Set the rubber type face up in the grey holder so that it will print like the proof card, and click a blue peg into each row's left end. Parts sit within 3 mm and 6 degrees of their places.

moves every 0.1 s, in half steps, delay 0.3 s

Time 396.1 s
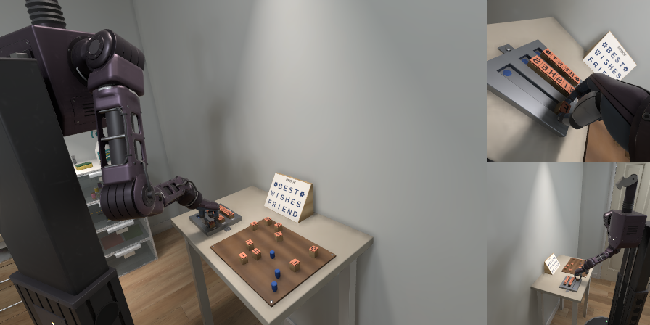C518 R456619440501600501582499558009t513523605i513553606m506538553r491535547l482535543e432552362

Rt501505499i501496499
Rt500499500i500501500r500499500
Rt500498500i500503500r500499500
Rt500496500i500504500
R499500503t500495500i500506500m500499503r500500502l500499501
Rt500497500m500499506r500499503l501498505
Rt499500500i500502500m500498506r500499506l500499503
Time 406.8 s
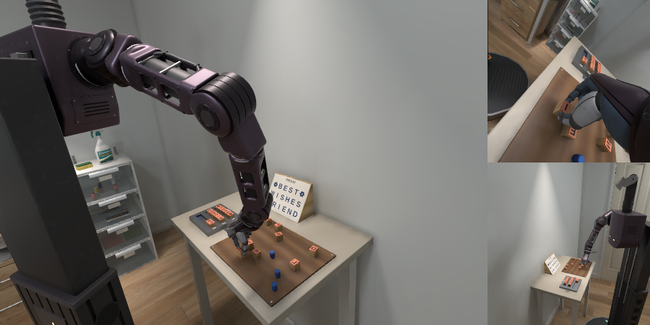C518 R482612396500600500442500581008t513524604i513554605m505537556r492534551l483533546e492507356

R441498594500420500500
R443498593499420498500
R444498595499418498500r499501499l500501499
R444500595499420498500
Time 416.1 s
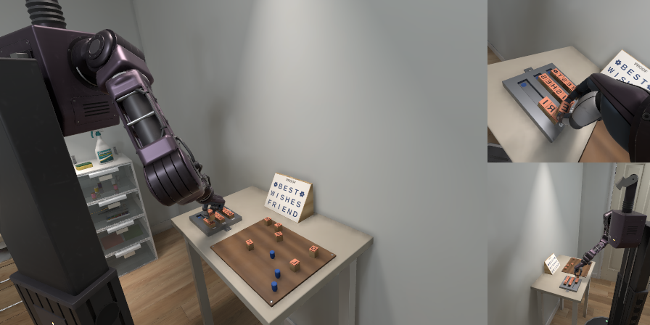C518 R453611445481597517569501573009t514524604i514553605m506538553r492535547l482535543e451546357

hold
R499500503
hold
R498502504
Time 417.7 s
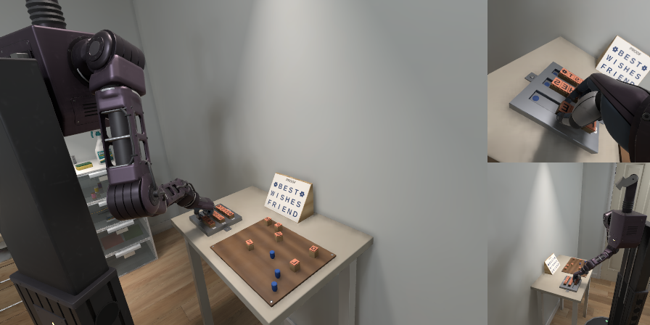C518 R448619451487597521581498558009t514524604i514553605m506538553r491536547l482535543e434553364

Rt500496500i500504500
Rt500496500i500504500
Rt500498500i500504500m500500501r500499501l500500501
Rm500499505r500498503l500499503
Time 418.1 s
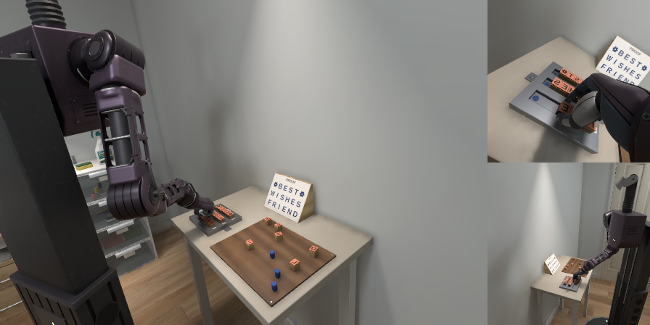C518 R448619451487597521581498558013t513521605i513556606m506538553r491536547l482535543e434553364

Rm500499506r500499505
Rm500499506l501499504
Rt499500500i499500500m500500504r500500502l500500503
R499494503m500500503r500500502
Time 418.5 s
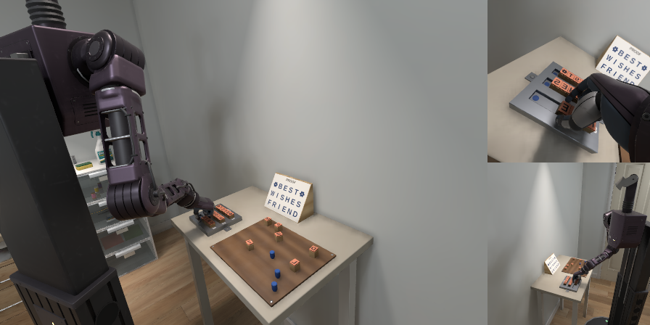C518 R448619451487597521581498558016t513519605i513560606m506536557r491534550l481534545e434553364

R499480503498500501500l500500501
R510470497497502502500r500500502l501500501
R527468487496504500500
R555474471495508499500r500500502e539484475
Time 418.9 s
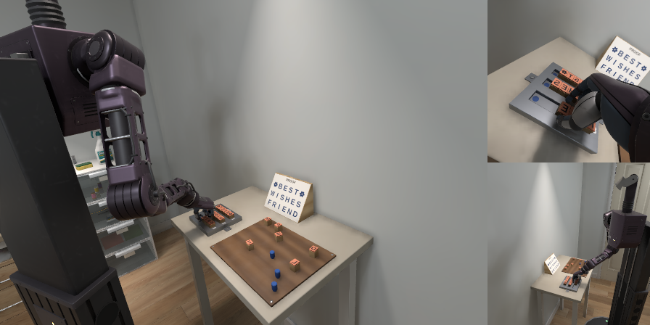C518 R448617451487597521581499558016t512519605i512560606m506536562r491534553l481534548e434553364

R582480453493514495500l500499501e549478469
R602488444490516494500
R609494440489516493500
R607498441489516493500
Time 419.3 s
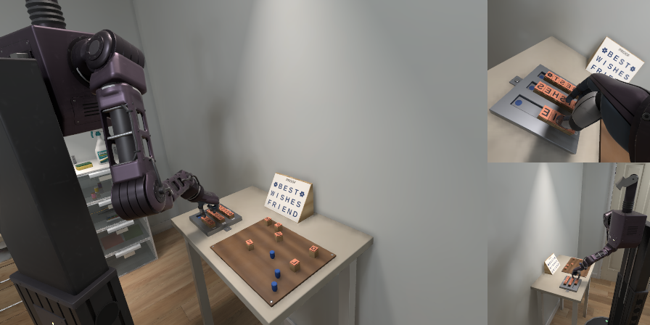C518 R458612445489598518584500553016t512519605i512560606m506536562r491534555l482533549e441550359

R603500443490516494500
R607500441488516495500e553470484
R607502441488516495500e553470488
R606508444488516495500e548474495
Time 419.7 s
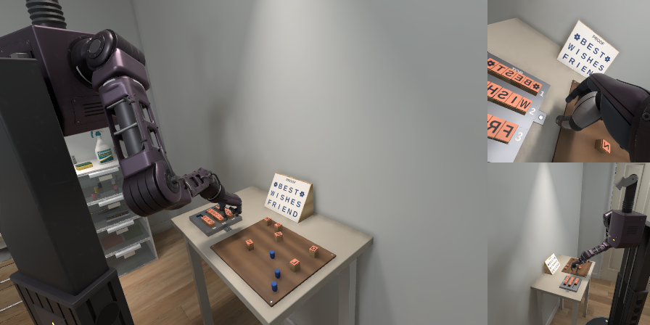C518 R481611432494599511590500543016t512519605i512560606m506536562r491534555l482533550e451545354

R606514444488516495500e543480503
R592514452490514494500e536484507
R567512464493512495500e526490508
R538508478
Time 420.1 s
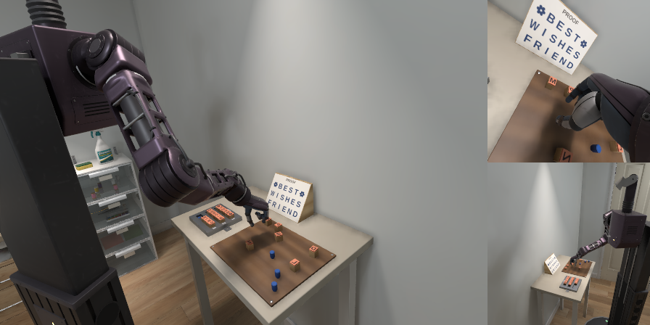C518 R504613419498600504594501533016t512519605i512560606m506536562r491534555l482533550e461539353

R516504491497504499500
hold
hold
hold
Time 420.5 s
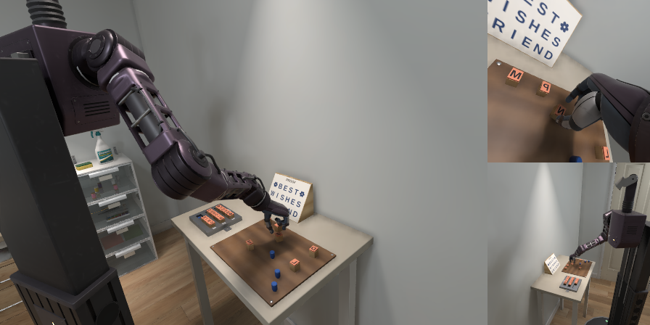C518 R514615414499600500596500527016t512519605i512560606m506536562r491534555l482533550e465537354

R497508502
R497518502t500505500i500493500
R497520502
R498518501t500505500i500493500
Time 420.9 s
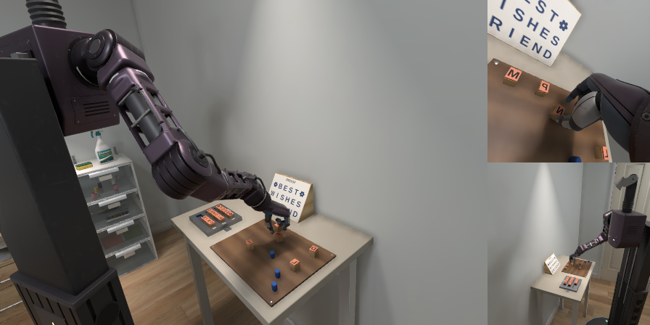C518 R514615414500600500596500527016t512519605i512560606m506536562r491534555l482533550e465538354

R498512501t500504500i501494500
R498508501t501504499i501494498
Rt501508497i502490496m500500498r500500498l501500499
R498504501t501513496i502487495m500500497l501500498
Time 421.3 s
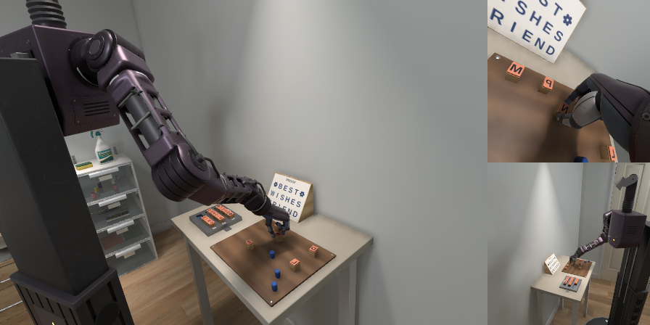C518 R513619414500600500596500527010t512523605i512554606m506536562r491534555l482533550e464540356

Rr500500498
R500498500m500500497r500500498l501500498
R500486500r500500498l501500498
R498472504499498498500m500500497r500500498
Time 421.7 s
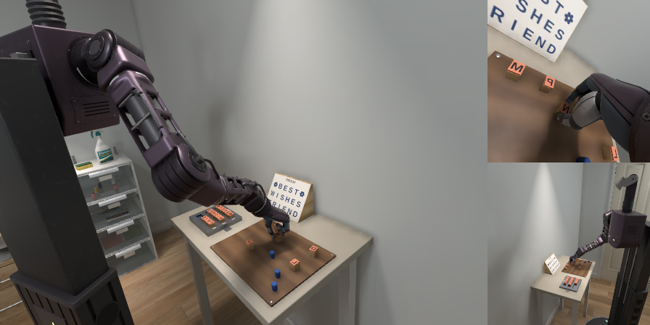C518 R513620414500600500596500527009t512523604i513552605m506536560r491534553l482533548e463540356

R478458515499496498500i502489497r500500498l500500498
R456454528500494500500
R423464546500490500500t502513497m500500497r500500498l500500498
R400480562500486500500e469522506
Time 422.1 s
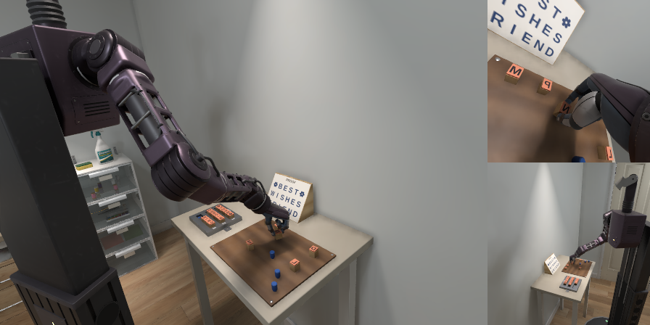C518 R511613415500600500596500529009t512523604i513553605m506536556r492534551l482533546e464538354

R386494570500484500500e463532519
R384500571500482500500t501512497m500501499r500501498l500501499
R382500572501482502500
R386500570501484502500
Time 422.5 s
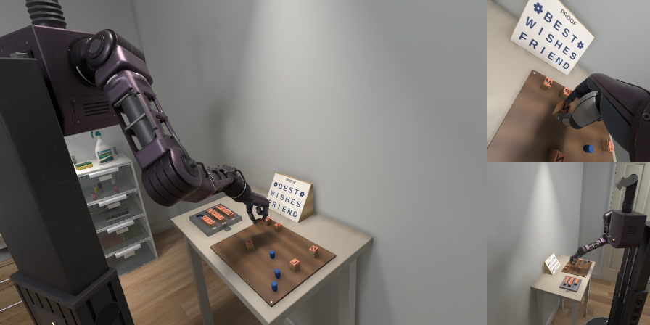C518 R494610425500600500593500537009t513524604i513553606m506537554r492534549l482533544e458542355

R386500570500484500500e450536542
R384502571500482500500
R384506571500482500500
R389512568500484500500
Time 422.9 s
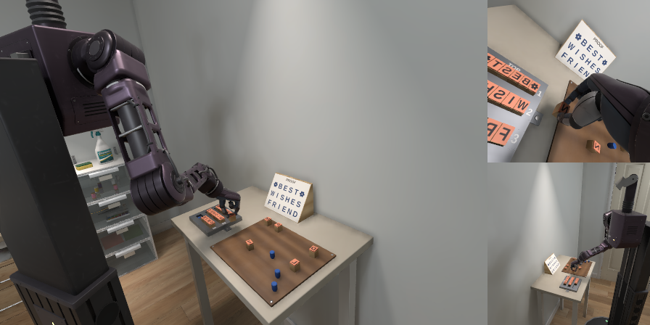C518 R467610442501600500587500549009t513524604i513553606m506537553r492535548l482534543e447550362

R409514554500488500500
R439512538501492502500e475512533
R471506519
R491502505
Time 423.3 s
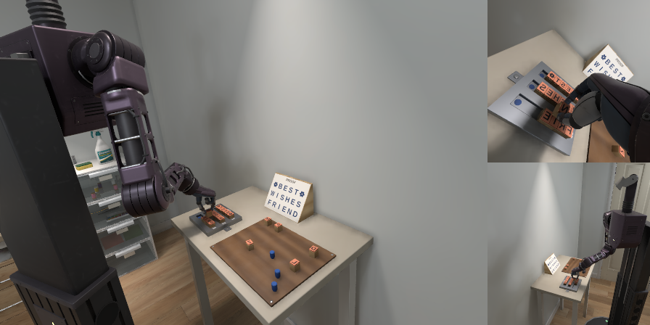C518 R447612454501600500582500557009t513523604i513553606m506537553r492535548l482534543e435556373

hold
hold
hold
hold
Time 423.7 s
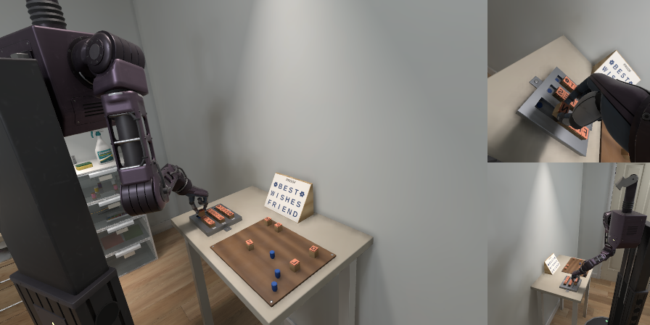C518 R445612456500600500581500558009t513524604i513553606m506537553r492535548l482534543e434557375

R501502502
hold
R500502500
R500500500
hold
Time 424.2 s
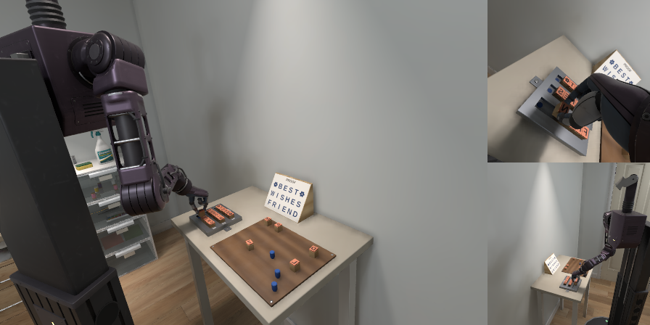C518 R445613456500600500581500558009t513524604i513553606m506537553r492535548l482534543e434557375

hold
R498508501501500495500
R498518501504500491500
R497524499
R497524499
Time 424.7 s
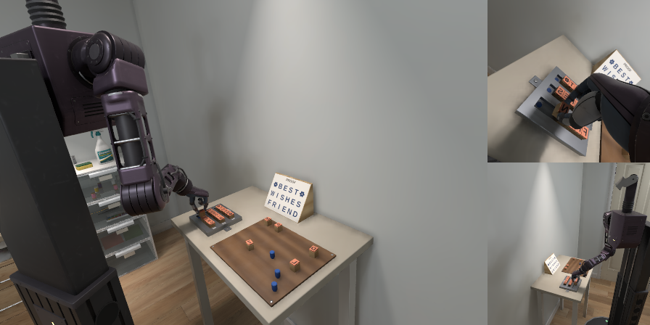C518 R445613455500600501581500558009t513524604i513553606m506537553r492535548l482534543e434557375

R500518500
R502510499
hold
hold
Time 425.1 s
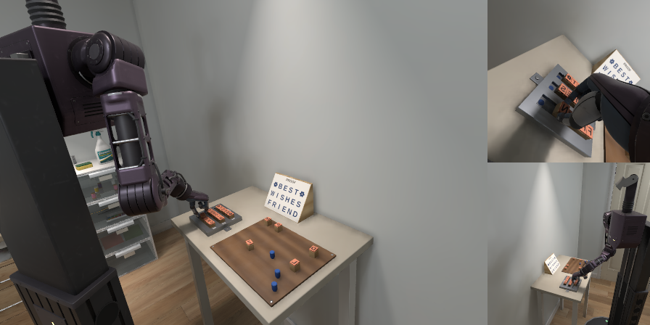C518 R445617455504600502581496558009t513524604i513553606m506537553r492535548l482534543e433557375

hold
Rt501506498i501494498
Rt500499500i500499500
Rt500498500i500502500
Rt500496500i500504500
Rt500495500i500507500m500499502r500500502l500500501
Rt500497500m500500505r500498503l501498502
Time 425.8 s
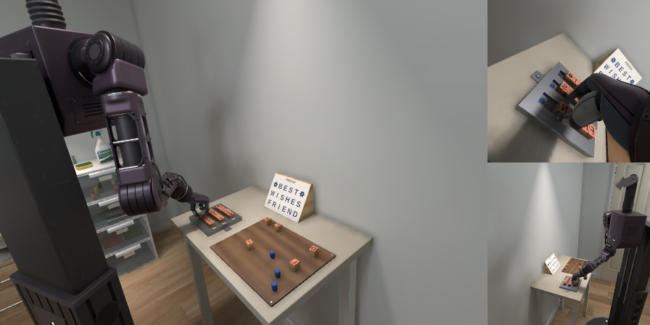C518 R445618455504600502581496558011t513522604i513554606m506537553r492535548l482534543e433557375

Rt499500500i499502500m500499506r500499505l500499504
Rm499500505r500500503
R498494501499500503500m499500504r500500502l500500502
R499480503497500506500m500500502r500500502l500500501
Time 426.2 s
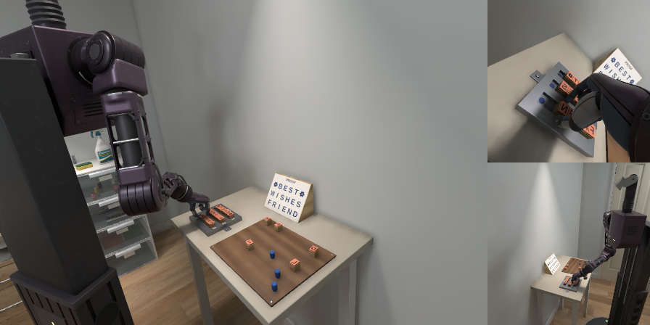C518 R445618455504600502581496558018t513518604i513561606m506537557r492533550l482533545e433557375

R510470494495498507500m500500502l500500501
R529468481l501500501
R557474463498498501500r500500501l501500501
R585480442499496498500r500500501l500500501e571468443
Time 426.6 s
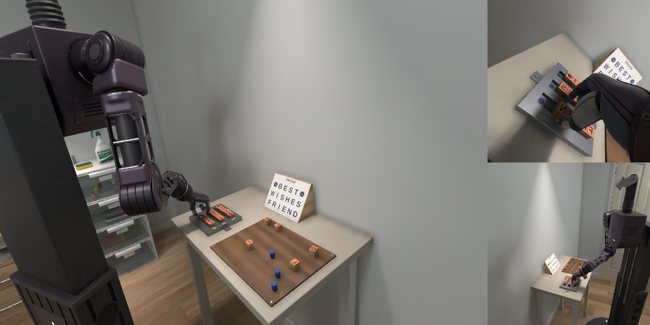C518 R445615455501600501581499558017t512519604i512560606m505536561r492533553l482533548e434556374

R606488428l500500501e588454431
R613494424500496500500l500500501
R611498425500496500500
R608498427500494500500
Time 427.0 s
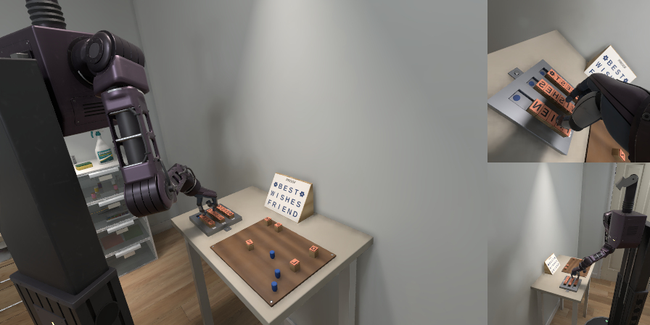C518 R459610445500600500580500560017t512519604i512560606m505536562r492533555l482533549e448550363

R610500426
R610500426500496500500e571426464
R611500425499496498500e569424472
R611498425499494498500e561430481
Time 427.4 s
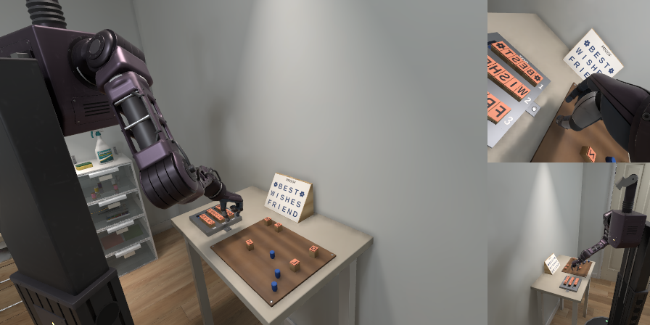C518 R485610427500600500578500563017t512519604i512560606m505536562r492533555l482532550e463537351

R611502425e552440491
R610508426500496500500
R608514427500496500500
R611516425500494500500
